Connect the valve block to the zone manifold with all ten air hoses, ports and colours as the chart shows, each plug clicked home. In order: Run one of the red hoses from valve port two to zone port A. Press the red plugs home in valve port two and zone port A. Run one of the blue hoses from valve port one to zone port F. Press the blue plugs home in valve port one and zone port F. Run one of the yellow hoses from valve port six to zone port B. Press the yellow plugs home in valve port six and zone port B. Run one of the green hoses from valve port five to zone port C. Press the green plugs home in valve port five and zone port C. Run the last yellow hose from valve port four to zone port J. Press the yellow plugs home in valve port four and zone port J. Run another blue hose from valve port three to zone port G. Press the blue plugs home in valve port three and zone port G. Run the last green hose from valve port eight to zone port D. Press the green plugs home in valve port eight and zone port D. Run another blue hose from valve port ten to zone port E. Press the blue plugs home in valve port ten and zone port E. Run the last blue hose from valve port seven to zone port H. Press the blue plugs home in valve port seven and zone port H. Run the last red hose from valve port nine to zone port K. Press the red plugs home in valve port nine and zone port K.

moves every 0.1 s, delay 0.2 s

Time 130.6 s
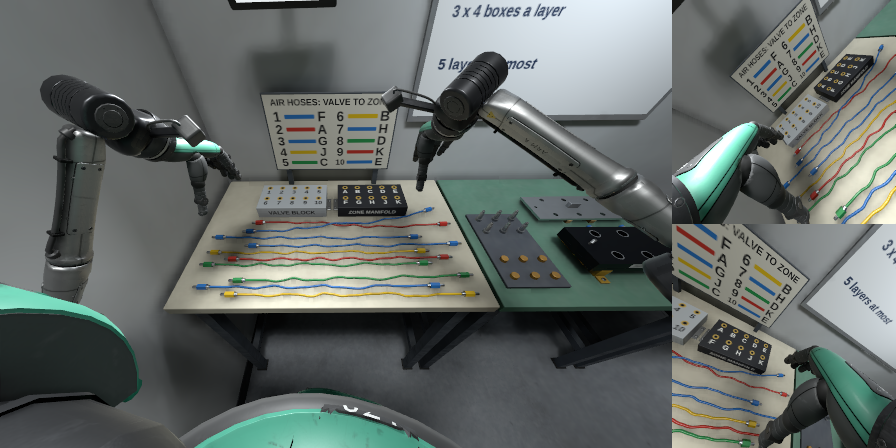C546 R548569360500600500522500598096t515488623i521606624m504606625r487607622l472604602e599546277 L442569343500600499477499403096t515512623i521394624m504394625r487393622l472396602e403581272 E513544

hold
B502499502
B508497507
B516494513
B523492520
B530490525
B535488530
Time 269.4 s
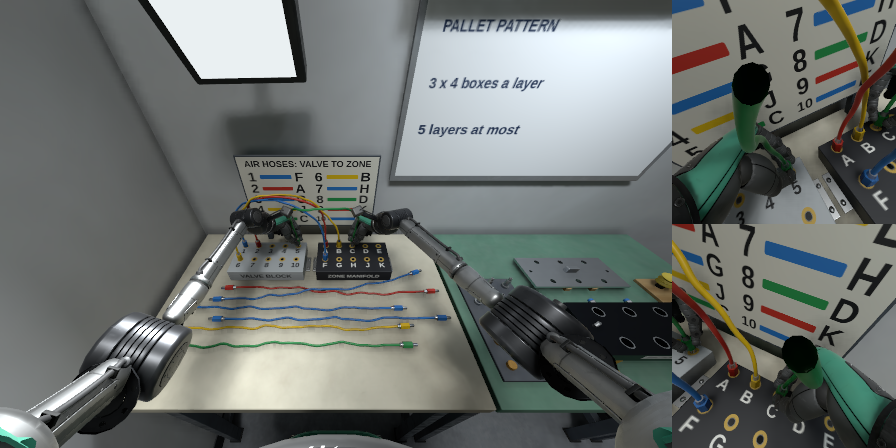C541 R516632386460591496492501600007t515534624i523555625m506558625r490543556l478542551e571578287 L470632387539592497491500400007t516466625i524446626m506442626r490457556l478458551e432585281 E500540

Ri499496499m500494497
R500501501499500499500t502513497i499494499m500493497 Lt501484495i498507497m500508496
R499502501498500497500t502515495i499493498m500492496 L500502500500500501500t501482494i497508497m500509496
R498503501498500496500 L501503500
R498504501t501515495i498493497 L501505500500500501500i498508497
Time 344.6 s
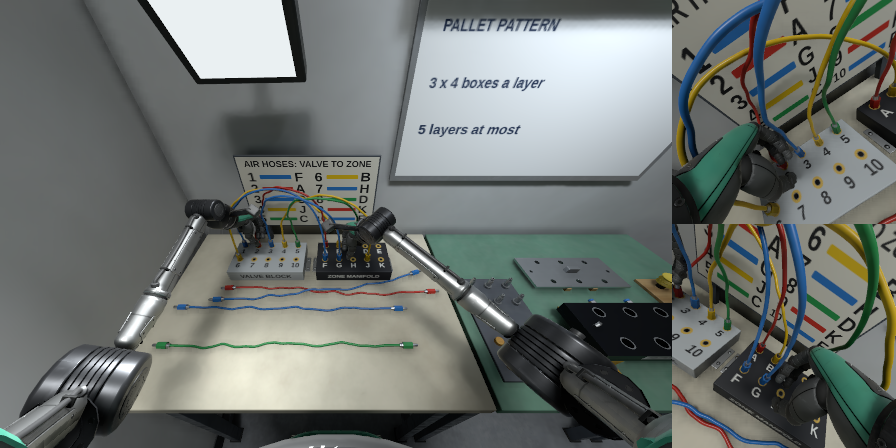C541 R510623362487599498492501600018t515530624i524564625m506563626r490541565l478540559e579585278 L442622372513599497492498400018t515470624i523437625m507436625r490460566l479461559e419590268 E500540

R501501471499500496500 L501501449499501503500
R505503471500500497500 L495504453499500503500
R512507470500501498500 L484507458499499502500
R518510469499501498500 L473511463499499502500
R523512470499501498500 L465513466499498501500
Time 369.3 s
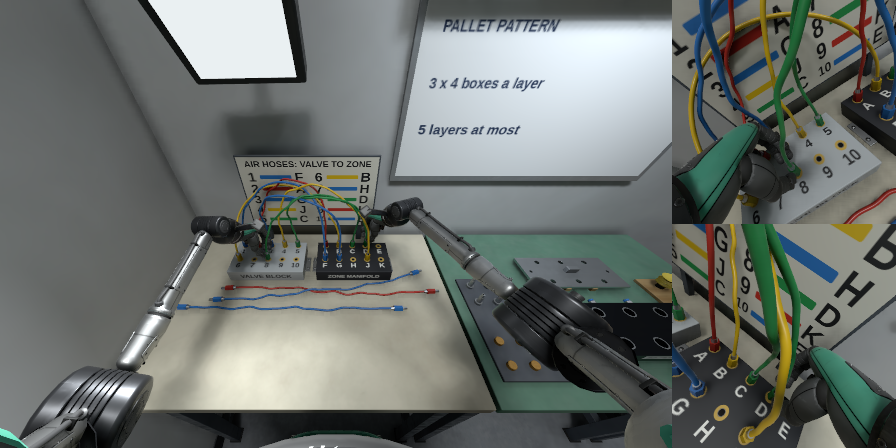C541 R528630387481598496478500598017t515531624i524563625m506563625r490540566l479539560e576575288 L446629372519598498491499400017t515470624i524437625m506437625r490460566l479460559e422592266 E500540

Rt500499500i500495500m500495500 Lt500496500i500505500m500505500
Ri500495500m500495500 Li500505500m500505500
Ri500498500m500495500 Lt500496500i500506500m500505500
Ri500501500m500495500 Lt500501500i500501500m500505500
Rt500501500i500499500m500497500 Lt501495498i499503498m500502498r500500499
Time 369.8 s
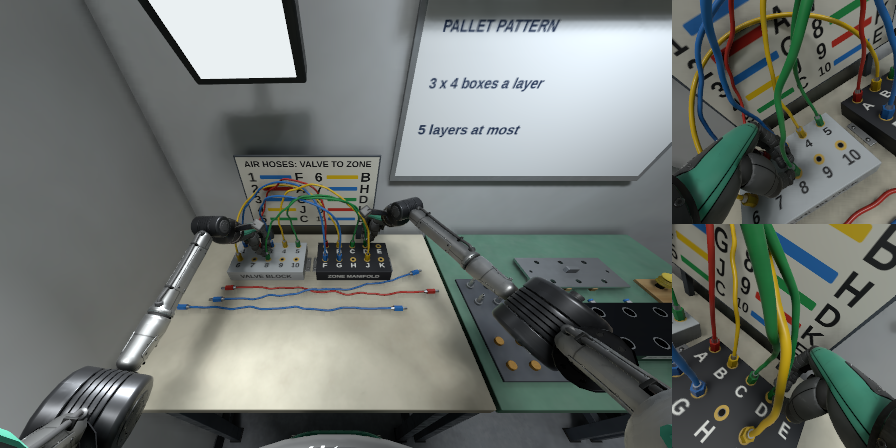C541 R528630387481598496478500598009t515532624i524556626m506556625r490540566l479539560e576575288 L446629372519598498491499400005t515465624i524444626m506445626r490460566l479460559e422592266 E500540

Rt500507499i499496499m500499499r500500499l500500499 Lt501488496i498506497m500503497r500500497l500500498
Rt500509498i499494498m500499498r500500498l500500498 Lt502482493i498509496m499505496
Rm500498499r500500497l500500497 Lr500500497l500500497
Ri499494498r500500497 Lt501490497i499507498m500502500r500500497
Rr500500497l501501497 Lt501496499i499505498m500498501l501499498
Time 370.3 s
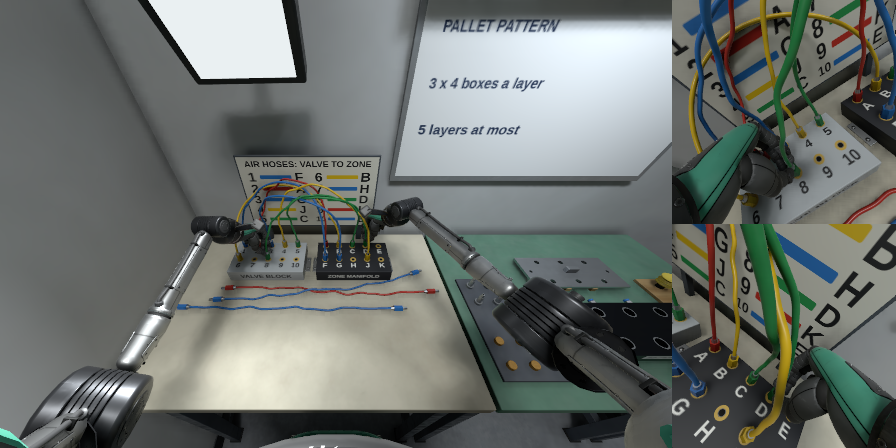C541 R528630387481598496478500598004t515534624i524555625m506551624r490540564l479539558e576575288 L446629372519598498491499400000t514461623i524444626m506451622r490460563l479460557e422593266 E500540

Lr500500497l501499498
Rt501507498r500501498l500501498 L500501500t501495499i499506498l500499498
R500505500 L500505500r500499497l500500498
R501510500 L500510500
R501512499m499498499r499501499 L499513499t502492498i498507498m500501500r500499498l500499498
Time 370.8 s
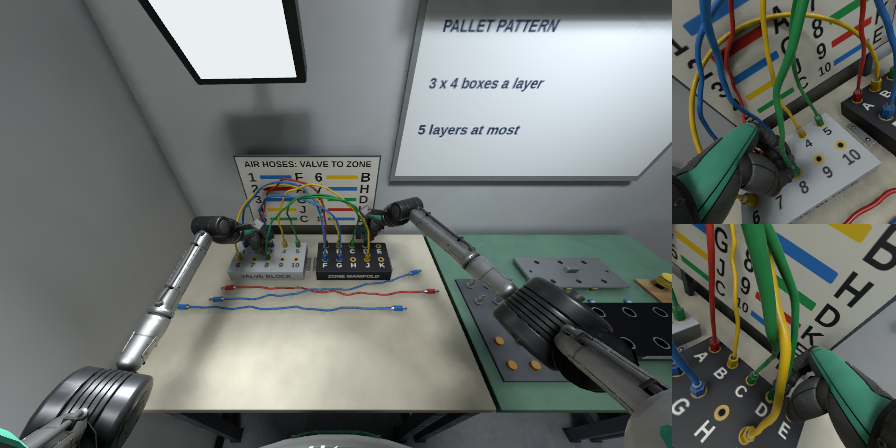C541 R528630387481598496478500598003t515535624i524554625m507551624r491540561l479540555e576575288 L446629372519598498491499400000t514462624i524444626m506449623r490460560l479459554e422593266 E500540

R501514499 L499515498t502491497m500502500r500499498
R501514499r500501500 L499515498t502489496i498509497m500502499l500499498
R501514499t502506499i498494498l500500501 L500515498t502488496m500503499r500499499
R501515498r500500501 L500515498t502487495i497511496m500503498r500499499
Rt501506499i498495499m500499500 L500514498t502487495i497512496m500503498
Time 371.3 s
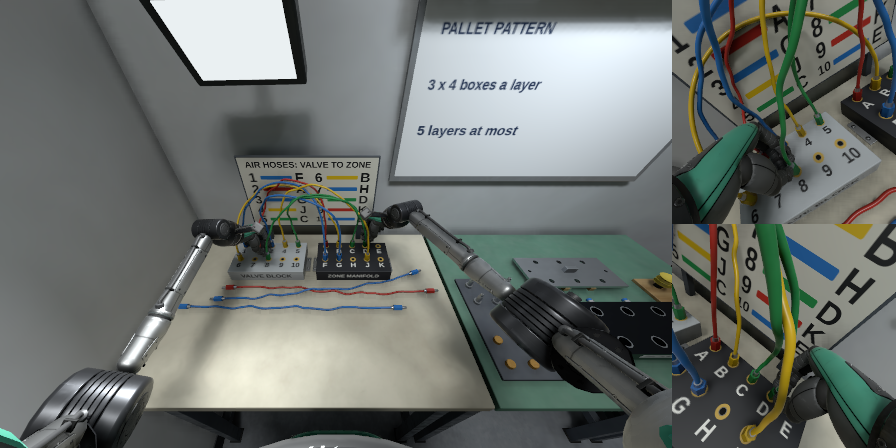C540 R528631388481598497478499597002t515535624i524554625m506551624r490541560l478540554e575575289 L446631373520598499491501400000t515460623i525443626m506450623r490458557l478458552e422593267 E500540

R501515498 L500512499r499499499
hold
R501512500 L500512500
hold
hold
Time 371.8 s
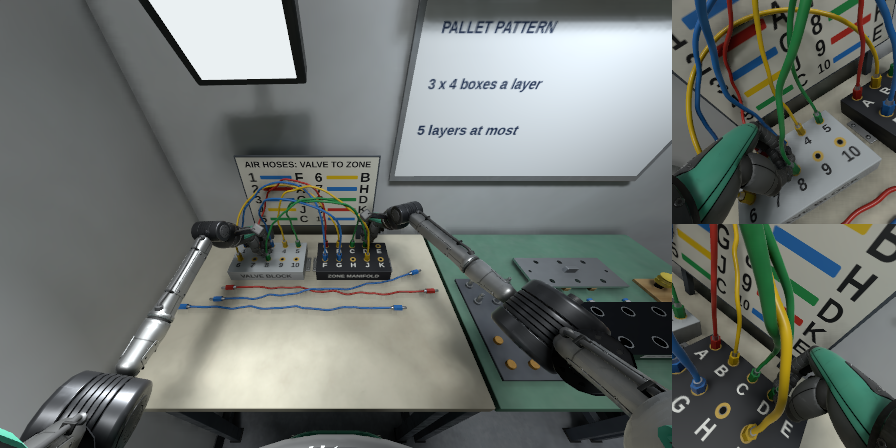C540 R528632388481598497478498598002t515536624i524555626m506551625r490541561l478540555e575576289 L446632372520598499491501400000t514459623i525444626m506451623r490457556l478458551e422593266 E500540

L501512500
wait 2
R500508500 L500508500
R500504500i499494498m500499499 L500504500t502491497i497509497m500501500
R500499500r500500499 L501499501t502493498i497508497m500500501
R500496500499500499500l501500499 L501496501t502495499i497507498m500499501
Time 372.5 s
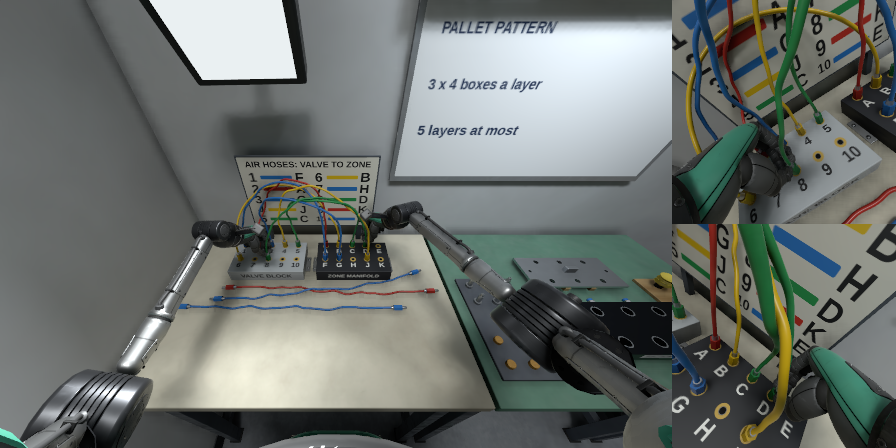C540 R528631388481598497478499598002t515536624i524555626m506551625r490541561l478540555e575575289 L446631372520598499491501400000t514460623i525444626m506451622r490457556l478458551e422593266 E500540

R500496500r500501498l501500498 L500496500t502495499i498506498
Rr500501498 Lt502496499r500500501l500500501
R500497500 L500497499t502497499i499505498r500501502l501501502
Rt501503499 Lr500501503
Rr500500501l500500501 Lr500501503l501501502
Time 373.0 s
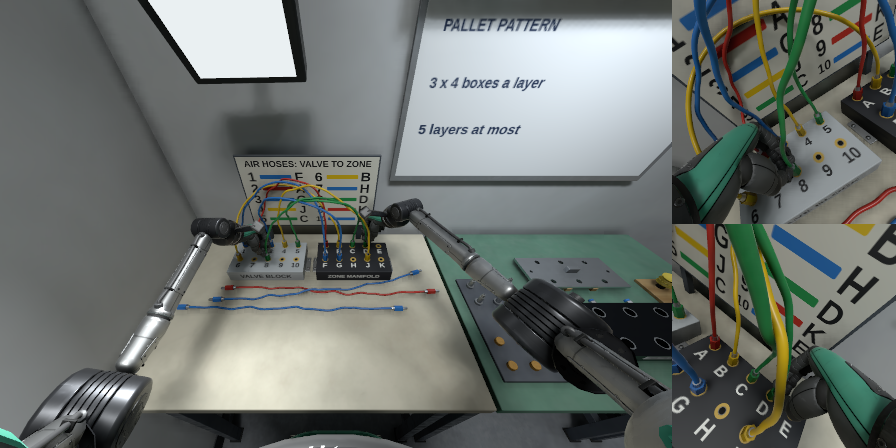C541 R528631387482598495478501598001t514536624i524554626m506550624r490542559l479540553e576575288 L446631371519598497491499400000t513462624i524444626m506450624r490457556l478458551e422593265 E500540

Lm500499501
Rm501500501
R500497499 L500498499
Ri499496499r500499501 Lr500500501l500500501
Rl500500501
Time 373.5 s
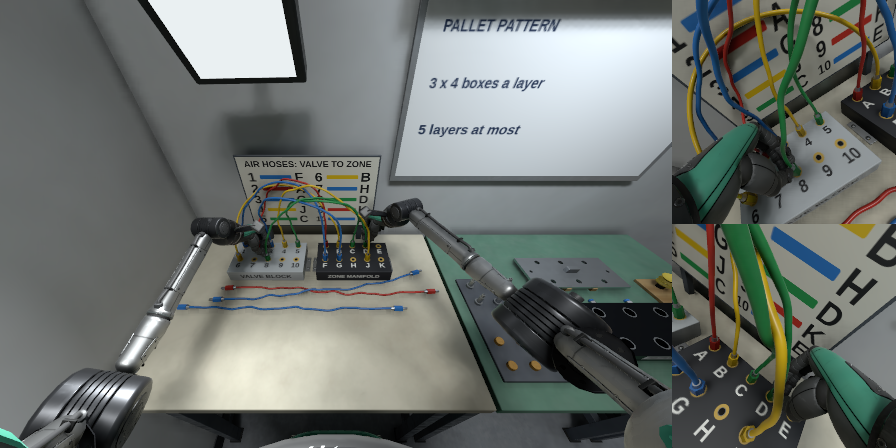C541 R528630387482598495478500598002t514536624i524554626m506551625r490542560l478540554e576575288 L446630371519598498491499400000t513462624i524445626m506449625r490459560l479459554e422593265 E500540

Ri499496499 Lt502497500
Lr500500501
R502499500500501500500i499497499m500501500r500500501l501500501 L498498500t502498500i499503499m500499500l501501501
R504497500500503500500t501499500i500502499m500506500r500500502l501500502 L496496500t502502500i500499500m500494501r500500502l500500502
R507493500500506500500t501496501i500510501m500511501l500500502 L493493500t501506500i500493500m500490501r500502503l500500502
R511489499500508499500t500494501i500509500m500512501r500500502 L490489500500500501500t500508500i500492499m500489500r500502504l500500502
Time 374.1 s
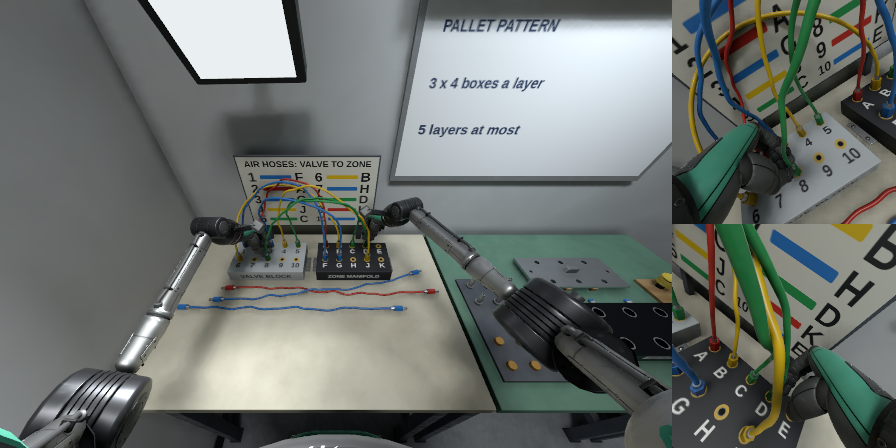C541 R528630387482598496479500598001t515536624i524553626m507551625r490541561l479540556e576575288 L446630372519598497491499400000t514462624i524445626m506448625r490459561l479460555e422592266 E500540

R512487493500508499500i499508499r500500502l500500502 L490487495500500502500m500493500r500501503l500500502
R511487484500507498500 L492486489500500502500
R508489472500504496500r500500502 L495488481500500503500r500499501
R504491462500501496500l500499501 L499492475500500504500l501501501
R502495454499500496500i500500501e530506476 L501496472500500504500
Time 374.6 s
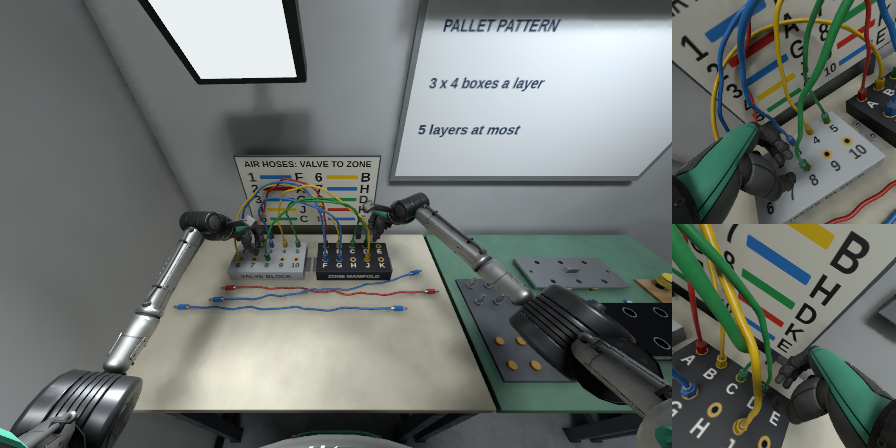C541 R534624383484599498491500600018t515531625i523563625m507563626r490541564l478540558e585577283 L441624369517599498491499400017t515469624i524437625m506437625r490460565l478460558e418592263 E500540

R501498449499500496500r500499501e529504474 L501498471500501504500
R500500449499500496500e526503474 L500499472499501504500
R499501452499500496500 L497500473499500504500
R500505459499500497500l501500500 L489504476500499503500
R501509469499501498500 L477508481500499502500
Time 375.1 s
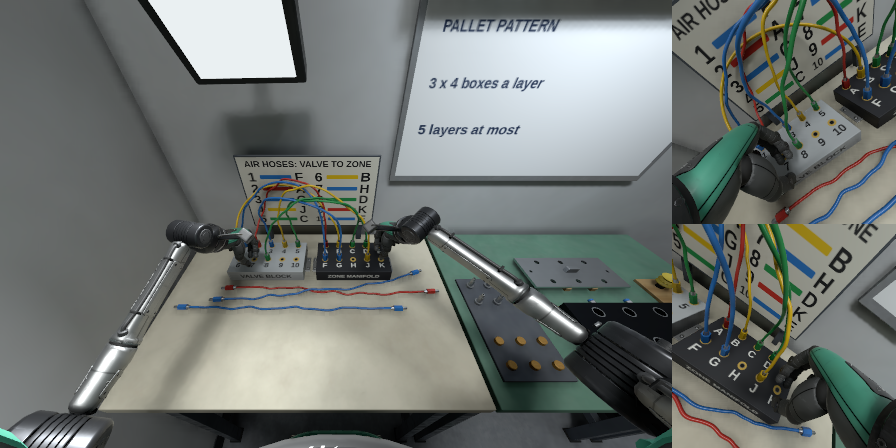C541 R535622359491600499493500600018t515530625i523564626m507564626r490540566l478539559e599579270 L440622355509600498491499400018t515470624i524437625m506437625r490460566l479461559e413595251 E500540

R502513478499501498500 L466512487499498502500
R502516486499502498500 L458516491499498501500
R502518490499503499500 L453518492500498501500
R502518491499503499500 L452518492500498501500
R502518490499502499500 L453517492500497502500
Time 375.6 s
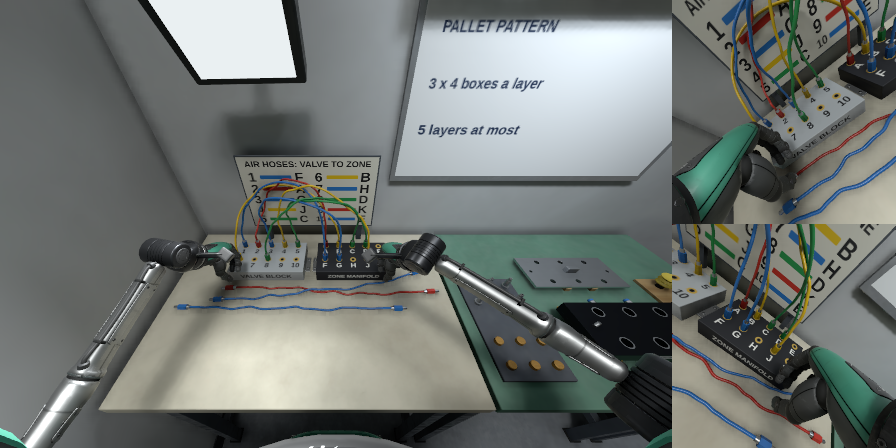C541 R536628346494600499495501600018t515530625i523564626m507564626r490540566l479539559e602581262 L425628347506600498494498400018t515470624i524437625m506437625r490460566l479461559e406593240 E500540

R503517491500502499500 L455516492500497502500
R503514493500502499500 L462513493
R502510495500502499500 L473510495500499501500
R501506497 L484505498500499501500
hold
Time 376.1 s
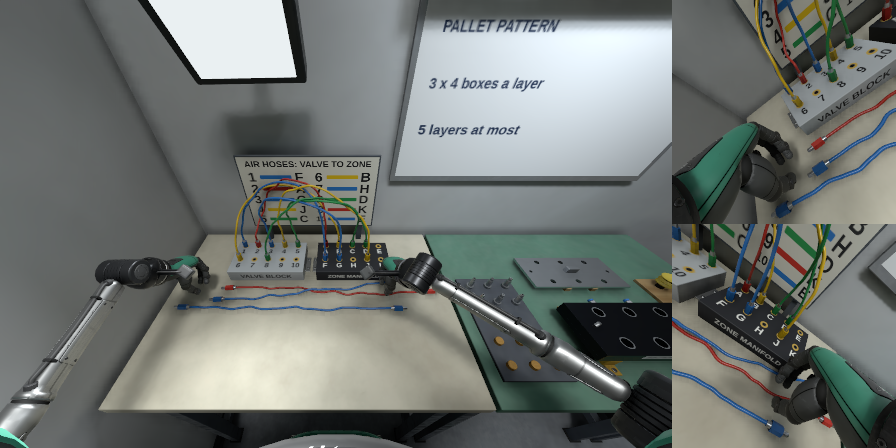C541 R537636342496600498500502600018t515530625i523564626m507564626r490540566l479539559e602584259 L403636343504600498498498400018t515470624i524437625m506437625r490460566l479461559e401590235 E500540

hold
L501500500
hold
hold
hold
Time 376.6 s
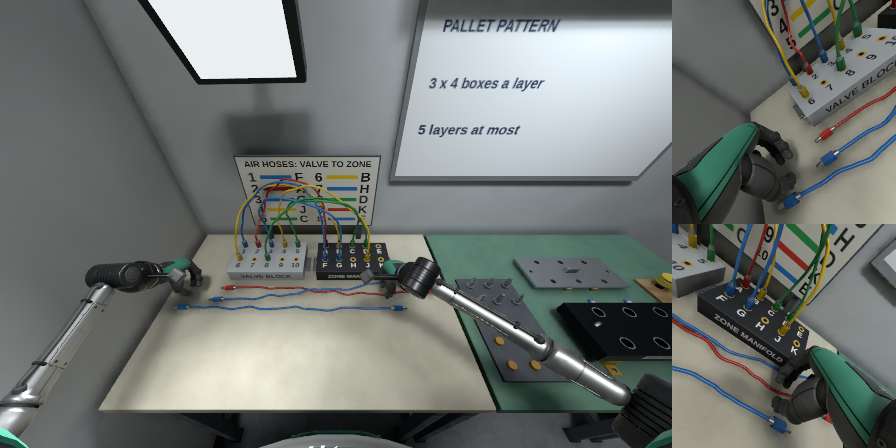C541 R537637341496600498500502600018t515530625i523564626m507564626r490540566l479539559e602584259 L400637343503600498499498400018t515470624i524437625m506437625r490460566l479461559e401590235 E500540

R500501500 L500501500
hold
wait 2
R499505492 L501505492
R499510484500501500500 L502510484
R499516480 L503516480500499499500
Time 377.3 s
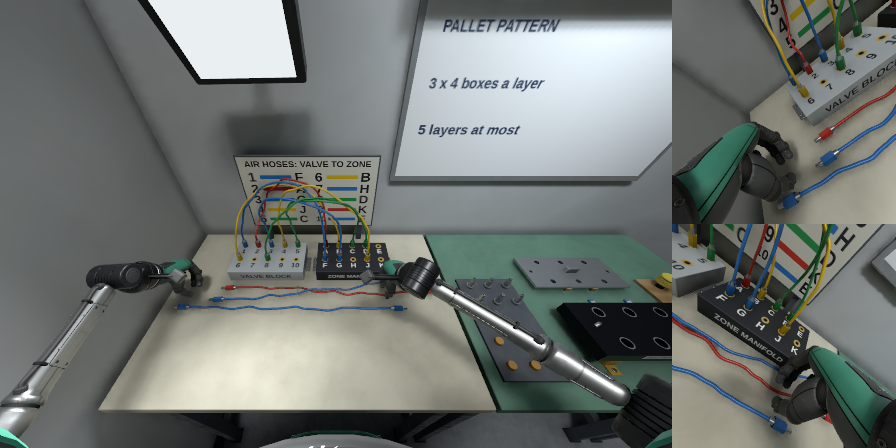C541 R537637341496600498500502600018t515530625i523564626m507564626r490540566l479539559e602584258 L400638342503600498499498400018t515470624i524437625m506437625r490460566l479461559e401590234 E500540

R499518483 L502518483
R499519490500500499500 L501519490
R500517497e498502499 L500517497
R500512501 L500512500
R501507501 L500507501
